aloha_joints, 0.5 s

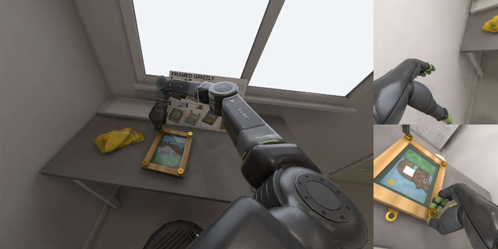R joints 92 32 -101 49 -49 92 68, 542 -236 50, 0 0 -100, -58 82 0, 16, tips 16 31 124, 24 62 125, 6 61 126, -10 43 56, -22 42 51. L joints 59 119 -19 124 114 -74 22, 298 407 348, 0 0 -100, -100 0 0, 96, tips 15 12 123, 21 -106 124, 4 -106 125, -13 -107 122, -28 -104 102. Torso joints 231. Base. Head -36 41. Camera 108 -49 541, 55 -45 -71, -59 -81 6
[1.032, 2.080, -0.337, 2.163, 1.981, -1.298, 0.376, 1.00, 0.015, 0.012, 0.123, 0.021, -0.106, 0.124, 0.004, -0.106, 0.125, -0.013, -0.107, 0.122, -0.028, -0.104, 0.102, 1.604, 0.559, -1.760, 0.860, -0.859, 1.597, 1.194, 0.17, 0.016, 0.031, 0.124, 0.024, 0.062, 0.125, 0.006, 0.061, 0.126, -0.010, 0.043, 0.056, -0.022, 0.042, 0.051, 0.231, 0.000, 0.000, 0.000, -0.630, 0.707]

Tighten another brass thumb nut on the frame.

[1.031, 2.080, -0.336, 2.163, 1.980, -1.299, 0.376, 1.00, 0.015, 0.012, 0.123, 0.021, -0.106, 0.124, 0.004, -0.106, 0.125, -0.013, -0.107, 0.122, -0.028, -0.104, 0.102, 1.708, 0.921, -1.887, 1.484, -1.052, 0.783, 2.324, 0.02, 0.017, 0.045, 0.120, 0.022, 0.054, 0.123, 0.006, 0.054, 0.123, -0.011, 0.043, 0.056, -0.021, 0.042, 0.051, 0.231, 0.000, 0.000, 0.000, -0.630, 0.707]
